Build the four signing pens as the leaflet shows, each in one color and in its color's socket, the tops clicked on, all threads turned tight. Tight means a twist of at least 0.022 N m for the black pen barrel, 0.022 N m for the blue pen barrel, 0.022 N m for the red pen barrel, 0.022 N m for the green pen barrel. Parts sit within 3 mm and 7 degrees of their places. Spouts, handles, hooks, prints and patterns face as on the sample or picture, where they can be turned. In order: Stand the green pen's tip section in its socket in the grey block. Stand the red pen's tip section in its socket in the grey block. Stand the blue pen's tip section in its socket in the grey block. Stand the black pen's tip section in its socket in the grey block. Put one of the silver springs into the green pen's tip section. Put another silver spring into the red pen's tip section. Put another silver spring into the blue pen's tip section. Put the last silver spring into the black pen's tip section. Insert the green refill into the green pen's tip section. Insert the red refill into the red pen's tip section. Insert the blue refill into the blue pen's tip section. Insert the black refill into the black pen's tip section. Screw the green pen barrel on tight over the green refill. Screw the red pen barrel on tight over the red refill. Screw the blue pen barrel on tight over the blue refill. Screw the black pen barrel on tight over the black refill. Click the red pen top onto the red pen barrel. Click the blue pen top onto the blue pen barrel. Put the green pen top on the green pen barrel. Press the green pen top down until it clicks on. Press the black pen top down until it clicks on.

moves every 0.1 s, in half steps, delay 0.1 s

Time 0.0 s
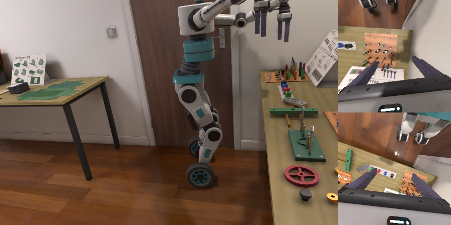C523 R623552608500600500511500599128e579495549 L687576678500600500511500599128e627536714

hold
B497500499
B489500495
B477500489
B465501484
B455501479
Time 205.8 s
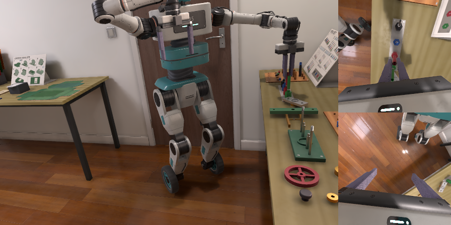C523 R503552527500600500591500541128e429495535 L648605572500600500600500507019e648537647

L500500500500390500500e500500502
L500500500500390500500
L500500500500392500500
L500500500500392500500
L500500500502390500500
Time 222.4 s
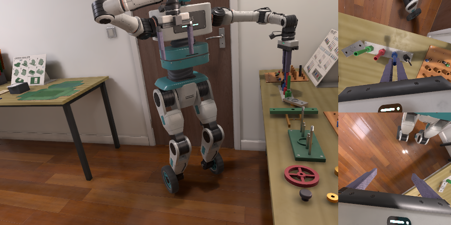C523 R503551527500600500591500541128e429495535 L653604587500600500482500598013e648531662

L500502500500396500500
L500502500500404500500
L500502500500442500500
L500500498500480500500
hold
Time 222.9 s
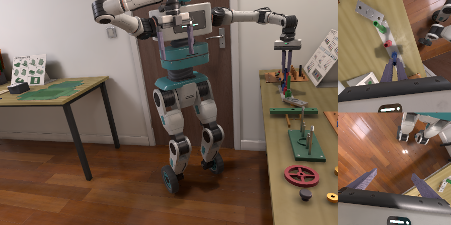C523 R503551527500600500591500541128e429495535 L653604587500600500415500553013e648531662

L500500500
hold
L500500500500510500500
L500502500500548500500
L500502500500588500500
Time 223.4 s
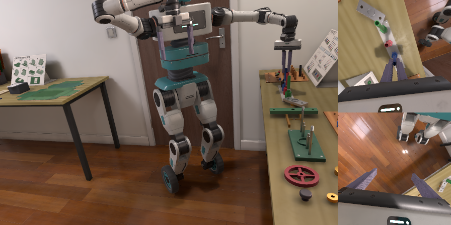C523 R503551527500600500591500541128e429495535 L653604587500600500416500554013e648531662

L500502500500604500500
L500502500500606500500
L500500500500608500500
L500500500500608500500e502492498
L500500500500608500500
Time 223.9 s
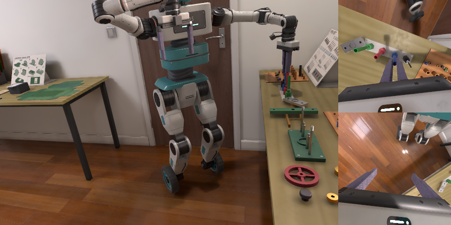C523 R503552527500600500591500541128e429495535 L653605587500600500503500600013e648531662

L500500500500608500500
L500500500500608500500
L500500500500608500500
L500500500500608500500
L500500500500608500500
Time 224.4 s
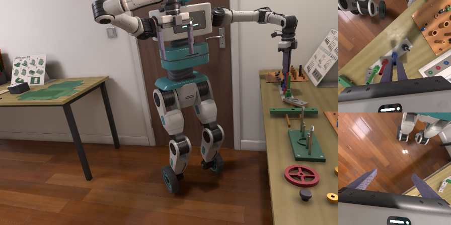C523 R503551527500600500591500541128e429495535 L653605587500600500587500550013e648531662

L500500500500606500500
L500500500500606502500
L500500500500608502500
L498500500500608500500
L498500500500608500500
